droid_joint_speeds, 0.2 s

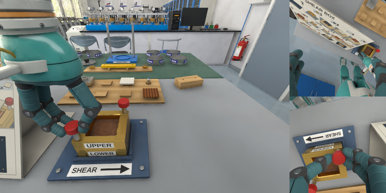R joints 83 29 -71 102 79 -92 30, 383 11 97, 0 -1 -100, 52 85 0, 17, tips 0 -17 145, 12 17 146, -12 16 146. L joints 114 56 -67 70 -74 114 -46, 504 206 425, 0 0 -100, 0 -100 0, 126, tips 0 75 145, 12 -74 147, -12 -74 147. Torso joints 482. Base. Head -25 33. Camera 189 -38 258, 76 -35 -54, -42 -91 0

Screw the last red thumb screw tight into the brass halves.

[-0.12, -0.06, 0.14, 0.00, -0.12, -0.14, 2.03, 0.99, 0.000, 0.000, 0.000, 0.000, 0.000, 0.000, 0.000, 0.000, 0.000, 0.00, 0.00, 0.00, 0.00, 0.00, 0.00, 0.00, 0.00, 0.000, 0.000, 0.000, 0.000, 0.000, 0.000, 0.000, 0.000, 0.000, 0.000, 0.000, 0.000, 0.00, 0.00, 0.00]
